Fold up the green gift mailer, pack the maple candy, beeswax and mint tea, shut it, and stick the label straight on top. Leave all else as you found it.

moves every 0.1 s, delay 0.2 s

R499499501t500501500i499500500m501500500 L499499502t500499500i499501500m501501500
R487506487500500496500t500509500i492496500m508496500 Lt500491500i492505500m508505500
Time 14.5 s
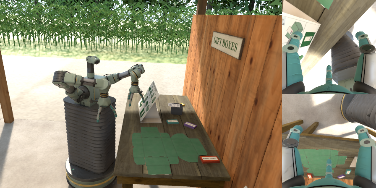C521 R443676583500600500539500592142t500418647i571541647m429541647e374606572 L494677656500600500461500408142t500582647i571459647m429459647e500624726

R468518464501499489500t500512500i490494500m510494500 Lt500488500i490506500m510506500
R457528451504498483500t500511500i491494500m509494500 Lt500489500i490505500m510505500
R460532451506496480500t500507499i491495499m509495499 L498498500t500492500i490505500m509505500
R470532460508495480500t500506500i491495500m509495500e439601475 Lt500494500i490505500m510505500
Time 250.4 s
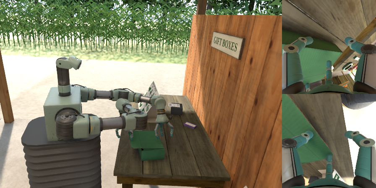C521 R486701563514599502437507577094t500445646i548528647m453528646e504636497 L551699564517590460591470471095t500555647i548472647m452472646e473644605

Rm500500501
Rm499500501 L497498499
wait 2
Rm499500500 L498498499
Rm499500500
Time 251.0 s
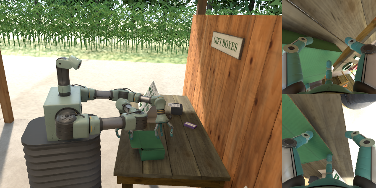C521 R486701563514599502437507577094t500445646i548528647m453528647e504636497 L551699564517590460591470471095t500555647i548472647m452472646e472644606

Rm498500500
hold
L497500498
L495505498
L493510498501499500500
L492513499
L492513498503499499500
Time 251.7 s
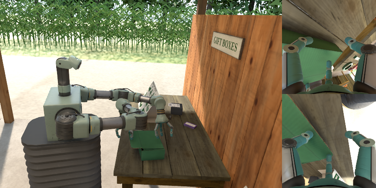C521 R486701563514599502437507577095t500445646i548528647m452528647e504636497 L551699564517590460591470471095t500555647i548472647m452472646e472644606

L493510497506499497500
L493507496509499496500
L494504495511500495500
R499503498 L495504495510500496500
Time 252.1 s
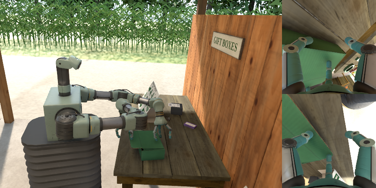C521 R486701563514599502437507577095t500445646i548528647m452527647e504636497 L549704563518591463591470471095t500555647i548472647m452472646e471647608

R499511497500500502500m501500500e500517496 Lm500498501
R499519496500499503500
R499524496500499504500 Lm499496502
R498525496500499504500 Lm498495502
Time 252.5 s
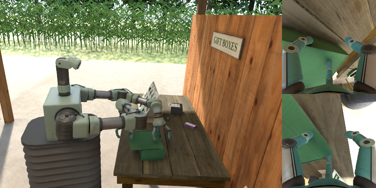C521 R486703563513599502437507577095t500445646i548528647m452528647e504639496 L548704563521593471590470468093t500555647i548472647m453475645e471646608

R496525496499499504500 Lm498494502
R495524496
R495522497499499503500 Lm497493502
R496520498499500503500
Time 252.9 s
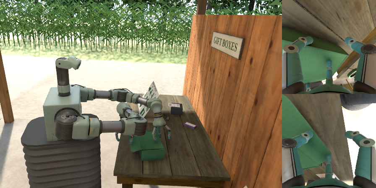C521 R485710562509600502435504576096t500444646i548528647m450528646e503646495 L548704563521593471590470468093t500555647i548472647m453475646e471645608

R498519499499500503500m502500500 Lm496492501
R500515499m501500500
R505506500501500500500m499500500 Lm496491501
R508498500501500497500
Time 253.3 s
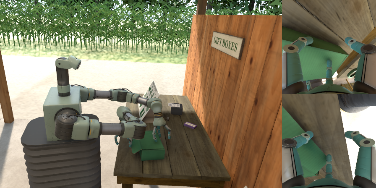C521 R484717561506600501435504576094t500446646i548528647m453528647e502650495 L548704563521593471590470468093t500555647i548472647m453475647e471645608

R511492500501500496500t500498501
R512491500501499495500 Lm495490500
R510492500t500495500
Rt500493500 Lm495489500
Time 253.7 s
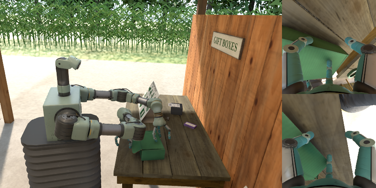C521 R485718562508600501436504577092t500449647i548528647m453529647e502650495 L548704563521593471590470469093t500555647i549473647m453475647e471645608

Rt500491500m499498500 Li498497500m495488500
Rt500490499m498498500 Li498496500m495487500
Rt500489499 Li497495500
R506496499500499498500t500489499 Li497495499m495486499
R510495501500500497500t500489499 L497506499498498501500i497494499
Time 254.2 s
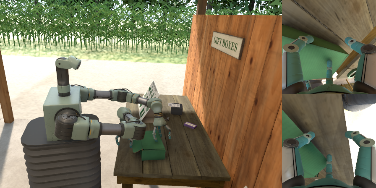C521 R486717562509600502436504577092t500448647i548528647m452528647e502650495 L548704563522593471590469468094t500555647i550475647m452475647e471645608

R515493502500501496500t500488499 L499504501494497503500i497493499m496485499
R519489503500501492500 L501502502490496504500
R521485503501501489500t500489499e501491503 L502501503488496505500i496492500
R521482502501500487500m496500500 L503501503487495505500i497492500
R519480502501500487500 L503501503486495505500i497492500m499491500
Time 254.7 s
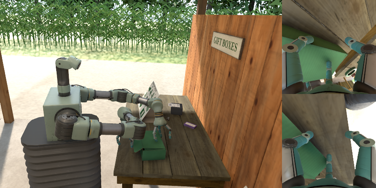C521 R489716563512599502437506578094t500444647i548528647m454527647e503648495 L549703563520591465591469473096t500555647i548475646m449470646e471647608

R518479501501499489500t500494499 L503500502486495505500m501493500
R517479501501499491500t500496499m497500499 L502501502485495505500i499493500m503496500
R518481501t500498499 L501502501i500494500m504498500
R519483501500500496500t500504500i497498500m503499500 Lm503503501
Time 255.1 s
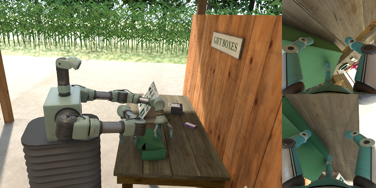C521 R494710564525597504439512578099t500439646i548528647m451527647e503643496 L551701565518587453594471481099t500555647i546472646m448463646e471648606

R520487501t500510501i492495500m508496500 Li501494501m504506501
R520490501t500510501i492495500m509495500 L497503498497499500500i502494501m504508501
R521494501500499500500i496498500m505497500 L497502498m504506500
R520497502t500501500i501500500m500499500 L497501498499499500500i500496500m503506500
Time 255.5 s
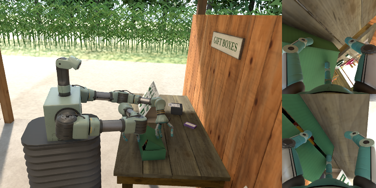C521 R500706565528596504439514578087t500446646i543525647m456526646e504641496 L552701565517583448595472485097t500555647i547471647m450467647e472649606

R516502501500500501500t500498500i503502500m497501500 L496501497502501499500
R511505501500500501500i504502500m496502500 L495502496506502498500i500497499m500501500
R506508500t500497500m496502500 L495502495508504497500m499499500
R504510500500500501500i503502500m495501500 L495503495510504497500i499498499
